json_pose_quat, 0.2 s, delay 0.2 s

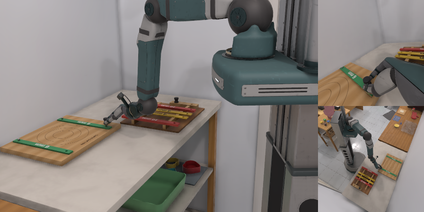R 527 -421 52, 82 -4 -57, -5 -100 0, 4, tips 16 33 124, 16 60 125, 6 45 63. Base. Camera 279 996 587, 2 -95 -32, -100 -2 -2
{"arm": {"position": [0.527, -0.421, 0.052], "rotation": [0.012, 0.886, -0.022, 0.462], "gripper": 0.004, "thumb": [0.016, 0.033, 0.124], "index": [0.016, 0.060, 0.125], "middle": [0.006, 0.045, 0.063]}, "base": [0.000, 0.000, 0.000]}

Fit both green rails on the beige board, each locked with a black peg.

{"arm": {"position": [0.528, -0.422, 0.047], "gripper": 0.000, "thumb": [0.016, 0.042, 0.122], "index": [0.017, 0.049, 0.122], "middle": [0.006, 0.045, 0.062]}}
